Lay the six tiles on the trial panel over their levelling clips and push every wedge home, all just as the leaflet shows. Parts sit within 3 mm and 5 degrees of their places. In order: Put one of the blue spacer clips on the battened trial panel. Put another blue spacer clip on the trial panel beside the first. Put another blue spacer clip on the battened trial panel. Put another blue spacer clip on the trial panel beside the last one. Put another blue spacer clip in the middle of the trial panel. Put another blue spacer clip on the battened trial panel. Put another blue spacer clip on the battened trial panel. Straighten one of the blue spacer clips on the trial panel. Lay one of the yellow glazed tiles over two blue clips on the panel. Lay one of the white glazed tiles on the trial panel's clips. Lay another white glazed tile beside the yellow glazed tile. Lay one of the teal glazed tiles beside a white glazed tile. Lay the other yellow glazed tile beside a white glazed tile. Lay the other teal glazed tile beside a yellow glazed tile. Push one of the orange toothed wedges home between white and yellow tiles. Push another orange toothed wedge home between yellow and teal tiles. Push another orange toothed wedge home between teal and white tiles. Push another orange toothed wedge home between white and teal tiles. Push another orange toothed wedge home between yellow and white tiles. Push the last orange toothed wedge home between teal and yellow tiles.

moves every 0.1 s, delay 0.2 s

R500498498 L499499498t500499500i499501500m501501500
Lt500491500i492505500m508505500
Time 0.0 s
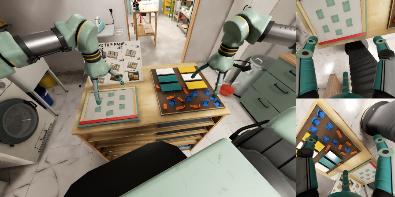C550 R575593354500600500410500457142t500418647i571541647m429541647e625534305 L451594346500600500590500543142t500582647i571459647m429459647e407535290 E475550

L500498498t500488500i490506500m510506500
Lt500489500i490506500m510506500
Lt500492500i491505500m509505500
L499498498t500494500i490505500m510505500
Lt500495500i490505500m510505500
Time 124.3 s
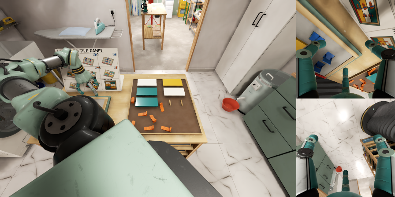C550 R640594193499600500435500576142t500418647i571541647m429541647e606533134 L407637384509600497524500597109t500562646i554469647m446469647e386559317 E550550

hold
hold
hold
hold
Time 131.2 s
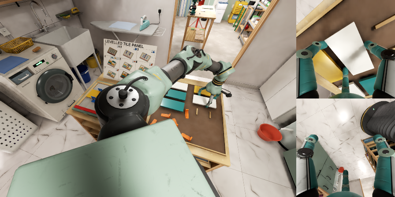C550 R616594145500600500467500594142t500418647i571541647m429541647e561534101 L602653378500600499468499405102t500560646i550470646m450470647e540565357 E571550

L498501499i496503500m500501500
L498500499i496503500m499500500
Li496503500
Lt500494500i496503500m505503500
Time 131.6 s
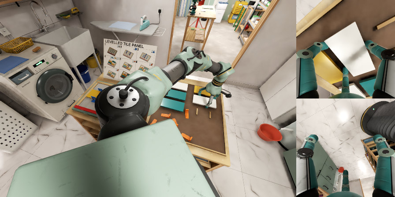C550 R616594145500600500467500594142t500418647i571541647m429541647e561534100 L602654378500600499468499405098t500562646i547472646m452472647e541566357 E571550

Lt500486500i488508499m514508499
Lt500480499i480512497m522513497
Lt500479499i479514496m520514497
Lt500475498i481516495m517515496
Lt500474498i487516497m513515497
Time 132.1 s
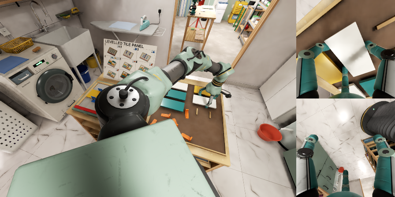C550 R616594145500600500467500594142t500418647i571541647m429541647e561534101 L602654378500600499468499405089t500559646i540473646m459473646e540566357 E571550

Lt500476498i489516497m512516497
L498497500i490517497m511517497
L497493499
L494487500i490519496m510518496
L485477500
L474469500i491519496m509518496
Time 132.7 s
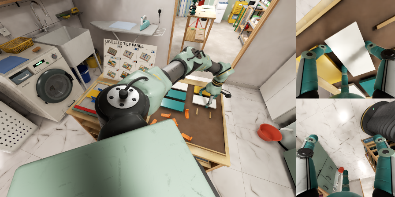C550 R616594145500600500467500594142t500418647i571541647m429541647e561534100 L601654378500600499468499405083t500559646i535475646m463474646e540566357 E571550

L458465499
L445467499499500500500i492518496m507518497
L434476499498500499500
L429486499
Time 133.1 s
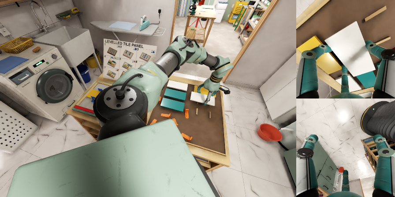C550 R616594145500600500467500594142t500418647i571541647m429541647e561534100 L593645378500600500468500405083t500560646i536476646m463475646e529557365 E571550

L426494499498500500500i493518497m506518497
L426497499498500500500
L426498499498500500500i494519497m505518497
L426499498498500500500
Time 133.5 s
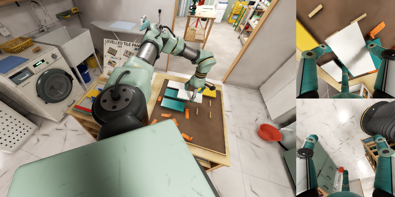C550 R616594145500600500467500594142t500418647i571541647m429541647e562534100 L569639378502600499468499405083t500561646i536476646m463476646e504551374 E571550

L426498498498500500500
L425498498498500500500
L426498499498500500500
L426498498e430513477
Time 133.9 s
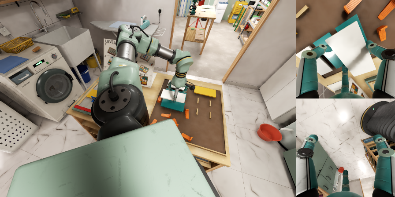C550 R616594145500600500467500594142t500418647i571541647m429541647e562534100 L546639377503600497468498405083t500561646i536477646m462476646e476553375 E571550

L427499498498500500500e430514471
L427499498e433513466
L427499498498500500500e437508462
L426499498e443501460
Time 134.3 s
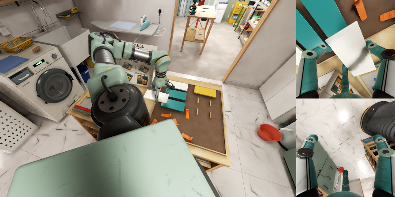C550 R617594145500600500467500594142t500418647i571541647m429541647e562534101 L519639377503600495468496405083t500561646i536477646m462476646e448557366 E571550

L427498498499500500500e448496458
L429498499499500500500e456495459
L437499499
L447501499499500500500
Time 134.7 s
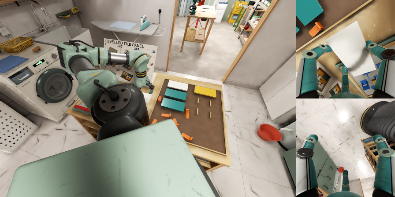C550 R617593145500600500467500594142t500418647i571541647m429541647e563534101 L493639376504600493467495406083t500561646i536477646m462476646e426559351 E571550

L462504499499500500500e486487484
L476505499e493489492
L488503500
hold
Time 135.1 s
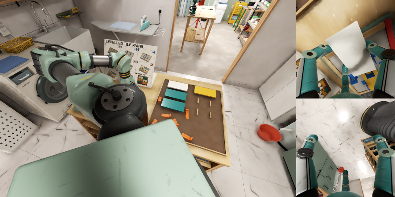C550 R617594146500600500467500594142t500418647i571541647m429541647e563534101 L471640376505600492467494406083t500561646i536477646m462476646e415556340 E571550

hold
L499499499
hold
hold
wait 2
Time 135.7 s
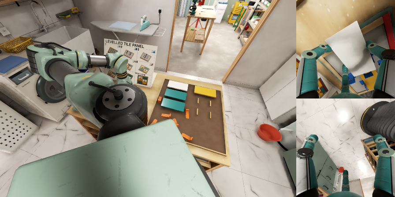C550 R617594145500600500467500594142t500418647i571541647m429541647e563534101 L466641376504600491467493406083t500561646i536477646m462476646e415554339 E571550

hold
hold
hold
L500498499
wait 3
L500500496499499500500
L501502494499498500500
L501504495
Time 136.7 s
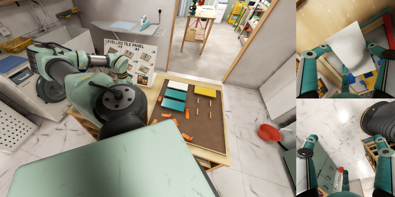C550 R617594146500600500467500594142t500418647i571541647m429541647e563534101 L467641376504600491467493406083t500561646i536477646m462476646e415554339 E571550

L500504498
L499503500
L499503501
L499504501502500500500
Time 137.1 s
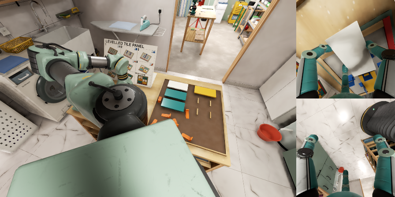C550 R617594146500600500467500594142t500418647i571541647m429541647e563534101 L467643374505599491469492405083t500561646i536477646m462476646e415555339 E571550

L499507499504500499500e499501498
L499511498505499498500e499500498
L499514497505500498500e498502497
L499514498e500504500
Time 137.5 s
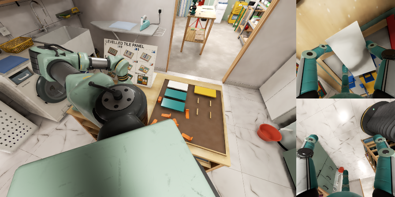C550 R617594145500600500467500594142t500418647i571541647m429541647e563534101 L467645375505600492469494405083t500561646i536477646m462476646e415556339 E571550

L499510499
L499505500
L499504500t500480500i492510498m507509499
Lt500493501i498505500m501504500
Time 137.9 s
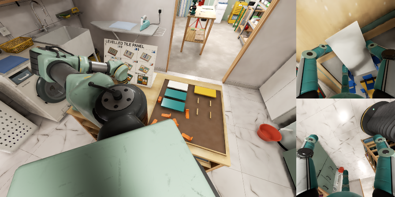C550 R617594146500600500467500594142t500418647i571541647m429541647e563534101 L467650374506600497469499405083t500561646i536477646m462476646e415557339 E571550

Lt500501500i501500500m499500500
Lt500502500i502499500m498499500
Lt500503500i503499500m496498500
Lt500503500i504498500m495498500
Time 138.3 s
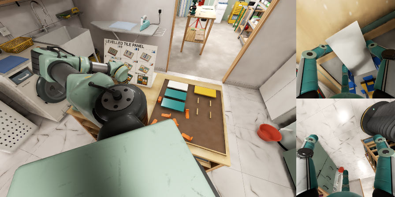C550 R617594146500600500467500594142t500418647i571541647m429541647e563534101 L467651375506600497469499405084t500562646i536476646m462476646e415557339 E571550

Lt500508500i518492500m481491500
Lt500510500i520491500m475488499
Lt500505501i516493500m473487499
Lt500498501m478489498
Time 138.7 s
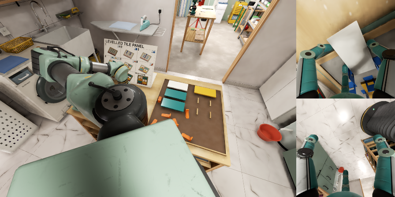C550 R617594146500600500467500594142t500418647i571541647m429541647e563534101 L467651375506600497469499405094t500568646i542473646m459475646e415557339 E571550

Lt500493501m491496499
Lt500494500m498498499
Lm502499500
Lm503499500
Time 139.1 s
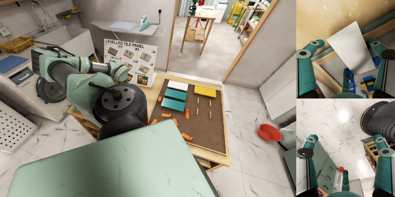C550 R617594146500600500467500594142t500418647i571541647m429541647e563534101 L467651375506600497469499405126t500572647i557467647m435464646e415557340 E571550

L499499500500500500500m504499501
L502494499501500502500t500498500i495503501m508502502
L506488497503501505500t500493501i489507501m515506503
L511487496503501508500t500488501i483510501m519511503
L514489493504500509500t500491501i487508500m514508501
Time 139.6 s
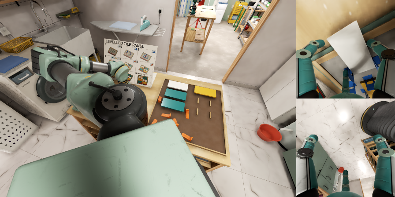C550 R617594146500600500467500594142t500418647i571541647m429541647e563534101 L468650374504600498469499405118t500566647i555468647m439465646e415557340 E571550

L513493488503500509500t500502499i506497499m499499498
L508496483503500508500m493496498e510497511
L499499478e501499501
L493502475e494500493
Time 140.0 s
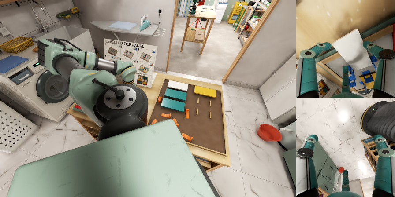C550 R617594146500600500467500594142t500418647i571541647m429541647e563534101 L472647372493600502469500405097t500559647i546473647m451472648e419553345 E571550

L489504478e493500491
L489505485e494502492
L487504493
L484502500
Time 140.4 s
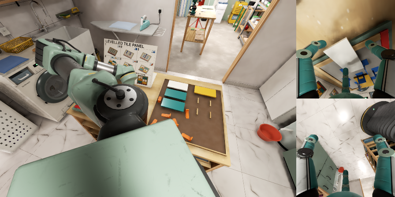C550 R617594146500600500467500594142t500418647i571541647m429541647e563534101 L470647364490599504469500405108t500563646i554469647m446469647e418553344 E571550

L478499505
L474499508
L471499508
L471499508e493485490
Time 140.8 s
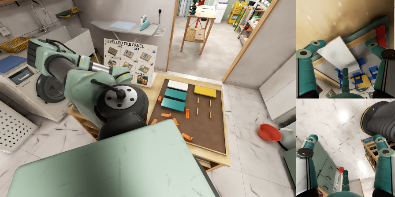C550 R617593146500600500467500594142t500418647i571541647m429541647e563533101 L464648364490599503469500405109t500563646i555469646m446469647e415551340 E571550

L476499506e498483496
L482499503e502486500
L489500501i498500500e501490500
L492500500e501494500
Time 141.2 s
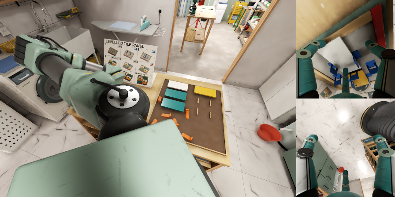C550 R617594146500600500467500594142t500418647i571541647m429541647e563534101 L455649367491599503469500405110t500563646i555469646m446469647e413547337 E571550

Le501494501
L497499499
Li500500501
hold
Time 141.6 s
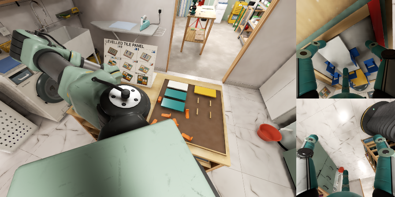C550 R617594146500600500467500594142t500418647i571541647m429541647e563534101 L452649367490599503469500405109t500563646i554469646m446469647e413544336 E571550

hold
hold
Li500501500
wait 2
Li500500499
L499499499
L500496499
L501493499500499501500
L505490501500496500500
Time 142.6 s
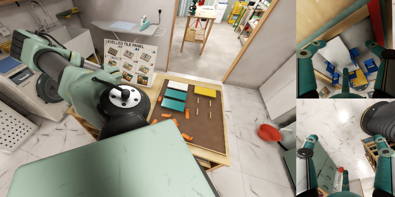C550 R617594146500600500467500594142t500418647i571541647m429541647e563534101 L452649366491599503469500405109t500563646i554469646m446469647e413544337 E571550

L509487504501492500500
L518482508501484499500e504502505
L527478512502476498500e507506509
L539480515503467498500e512514517
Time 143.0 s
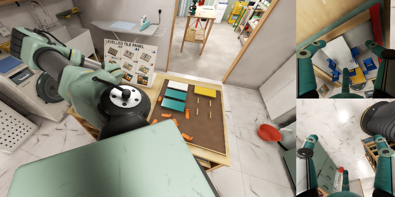C550 R617594146500600500467500594142t500418647i571541647m429541647e563534101 L454646367490599503473500404109t500563646i554469646m446469647e414542337 E571550

L546485518503460498500e517520524
L552492520503456497500
L553497520503454497500
L554499520503454497500e535523533
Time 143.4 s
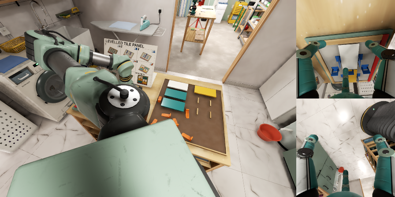C550 R617593146500600500467500594142t500418647i571541647m429541647e563533101 L469638373491600502518504402109t500563646i554469646m446469647e417546342 E571550

L554499519503454498500e538520533
L554499519503454497500e541518531
L553499519503454498500
L553499519503453498500
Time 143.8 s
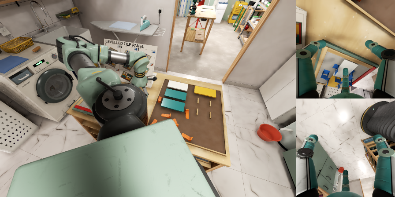C550 R617594145500600500467500594142t500418647i571541647m429541647e563534101 L489639380493600501569506428109t500563646i554469646m446469647e429555354 E571550

L553498519503453498500
L553499520502453497500
L553499521502454497500
L552499521502454498500
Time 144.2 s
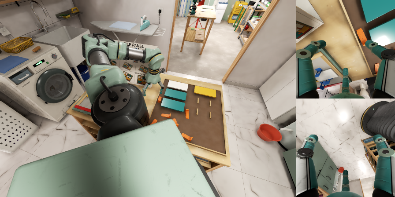C550 R617594145500600500467500594142t500418647i571541647m429541647e563534101 L506639387494600501596506472109t500563646i554469646m446469647e446557365 E571550

L552498522502454498500
L551498523502454498500
L551499524501453497500e559493510
L550500525501454498500e561495506
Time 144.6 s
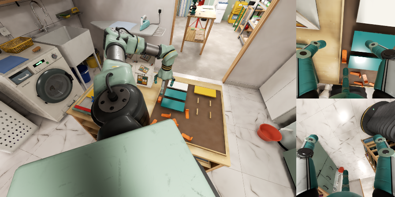C550 R617594145500600500467500594142t500418647i571541647m429541647e562534101 L526639395496600501595503530109t500563646i554469646m446469647e466554373 E571550

L548502526501455498500e562499502
L542509523501461498500
L535514520501467498500
L524515514500477499500
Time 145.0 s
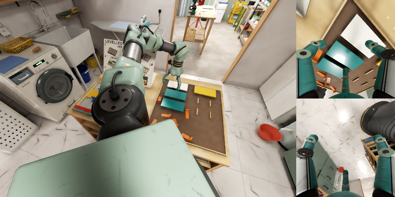C550 R616594145500600500467500594142t500418647i571541647m429541647e562534100 L547640405498600500557501582109t500563646i554469646m446469647e487552375 E571550

L515512510500485499500
L506506504501492499500
hold
L499499499
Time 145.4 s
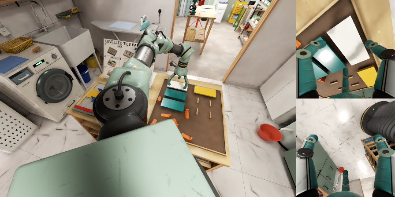C550 R616594145500600500467500594142t500418647i571541647m429541647e561534100 L555645411500600499532501595109t500563646i554469646m446469647e502556374 E571550

hold
hold
hold
hold
hold
